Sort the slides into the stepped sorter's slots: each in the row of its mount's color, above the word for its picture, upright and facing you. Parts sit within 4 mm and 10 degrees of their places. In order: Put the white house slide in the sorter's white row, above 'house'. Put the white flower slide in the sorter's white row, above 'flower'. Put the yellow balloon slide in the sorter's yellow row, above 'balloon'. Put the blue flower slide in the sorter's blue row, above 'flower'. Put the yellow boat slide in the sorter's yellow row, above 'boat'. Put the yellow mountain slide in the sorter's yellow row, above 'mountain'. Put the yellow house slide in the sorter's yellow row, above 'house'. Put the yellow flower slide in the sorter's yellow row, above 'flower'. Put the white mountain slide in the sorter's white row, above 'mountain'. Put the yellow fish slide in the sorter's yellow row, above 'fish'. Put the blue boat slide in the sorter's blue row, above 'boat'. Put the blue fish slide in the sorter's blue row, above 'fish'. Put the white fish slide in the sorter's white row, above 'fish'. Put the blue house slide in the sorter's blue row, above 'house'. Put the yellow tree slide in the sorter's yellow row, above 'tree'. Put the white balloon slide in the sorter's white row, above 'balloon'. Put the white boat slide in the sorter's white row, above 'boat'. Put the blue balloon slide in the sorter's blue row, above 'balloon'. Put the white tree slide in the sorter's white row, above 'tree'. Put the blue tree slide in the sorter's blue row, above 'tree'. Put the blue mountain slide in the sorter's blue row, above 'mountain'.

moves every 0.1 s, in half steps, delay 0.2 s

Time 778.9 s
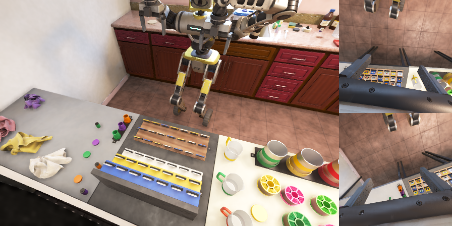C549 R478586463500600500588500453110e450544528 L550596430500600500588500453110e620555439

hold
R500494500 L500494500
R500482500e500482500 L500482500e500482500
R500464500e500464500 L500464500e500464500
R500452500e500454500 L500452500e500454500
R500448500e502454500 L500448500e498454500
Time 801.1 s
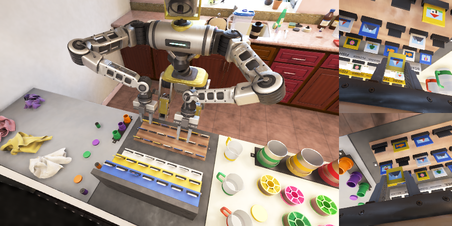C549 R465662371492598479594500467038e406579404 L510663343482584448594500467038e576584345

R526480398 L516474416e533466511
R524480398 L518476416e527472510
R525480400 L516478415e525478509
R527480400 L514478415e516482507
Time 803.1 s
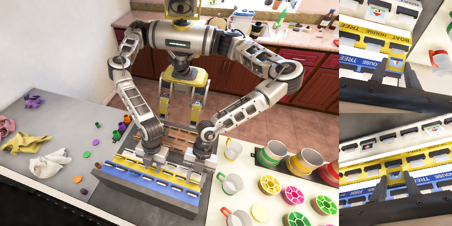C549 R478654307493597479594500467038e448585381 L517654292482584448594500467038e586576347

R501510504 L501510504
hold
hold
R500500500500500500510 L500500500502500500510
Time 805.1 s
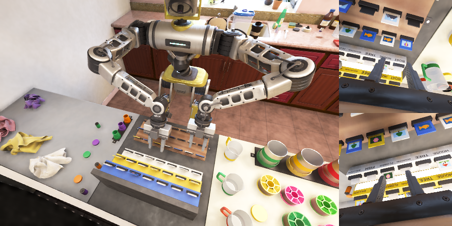C549 R479661335486591461594500467046e430579386 L525659335487593464594500467046e596576351

R495546550486502503500 L508538601517500494500e477528489
R495550534492500502500 L508548582513500495500
R498548517 L504556554
R497540507 L502554526
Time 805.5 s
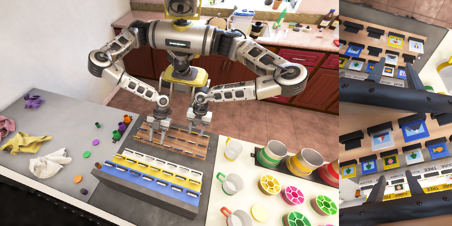C549 R478670348482584449594500466046e429583387 L527667358492597477594500467046e593580349

R498526498 L499540506e498540502
R500516498 L498526498e507530505
L500512498e507518505
R500502500 Le502504502
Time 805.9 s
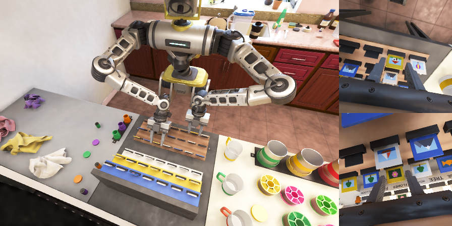C549 R477677349482584448594500466046e429589387 L527677363493598479594500467046e590590348

hold
hold
R500500500500500500489 L498500500500500500489
hold
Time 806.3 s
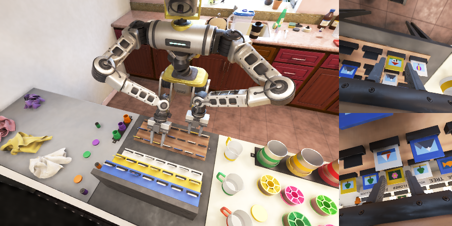C549 R477678349482584448594500467046e430589387 L528678363493598479594500467046e591592349

R500496498 L497492497
R499490496 L497482495
R499478496500500500496 L496464491500500500496
R497468497 L495450487
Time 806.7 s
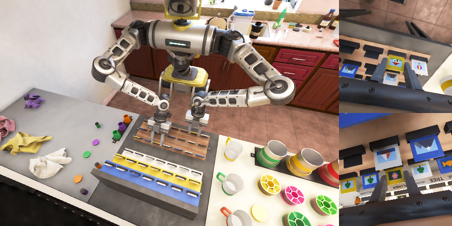C549 R477677349482584448594500467038e430589387 L527676363493598479594500467038e590591349

R496456491 L489442468
R495450485 L482444447
R491446469e494476501 L475452424e496456499
R486448456e491460506 L470462410e488462494
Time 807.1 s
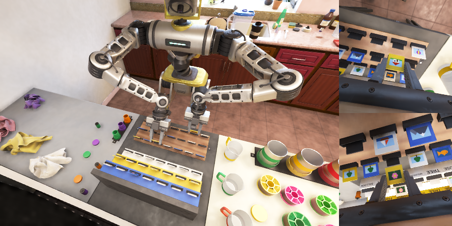C549 R477669347482584448594500467038e428584387 L525666357493598479594500467038e592585349

R479454443 L466470405e482478494
R477458435 L466474405e474488492
R477464433 L466476403e471488490
R476468431 L466474401e465490489
